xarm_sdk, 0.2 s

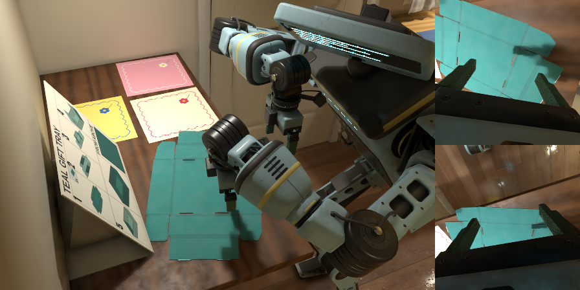R 365 23 147, 0 0 -100, 0 100 0, 110. L 532 108 130, -15 -29 -94, 16 93 -32, 110. Base. Camera 768 739 823, -24 -72 -65, -95 30 2
right.set_servo_cartesian([365.1, 23.3, 147.2, -179.9, 0.0, 180.0])
right.set_gripper_position(850)
left.set_servo_cartesian([532.1, 107.7, 129.7, -161.4, -5.4, 168.4])
left.set_gripper_position(850)
base.move(0.0, 0.0, 0.0)

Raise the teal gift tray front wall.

right.set_servo_cartesian([365.0, 23.2, 146.9, -180.0, 0.0, 180.0])
left.set_servo_cartesian([537.6, 90.6, 134.0, -166.8, -4.0, 166.9])
